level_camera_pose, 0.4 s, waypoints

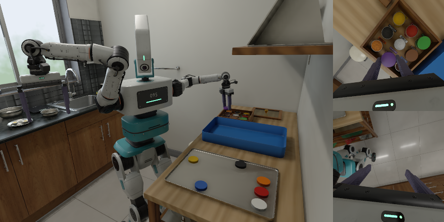R -487 255 757, 0 100 0, -79 0 -61, 128. L 482 505 1544, 12 99 4, 34 -1 -94, 55. Base. Camera 614, -1 32 95, 100 3 0
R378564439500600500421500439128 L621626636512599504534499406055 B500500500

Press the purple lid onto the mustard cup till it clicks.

L621629636512599504534499406046
